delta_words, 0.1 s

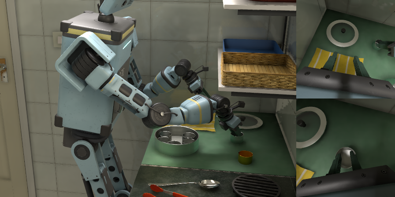R 411 777 1649, 49 83 26, 47 -1 -88, 29. L 305 684 1861, 64 76 -10, -16 1 -99, 50. Base. Camera 811, 0 34 94, 100 0 0

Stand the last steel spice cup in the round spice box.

R left 1 up 6 tipaway 0 open 8 L right 0 B500500500
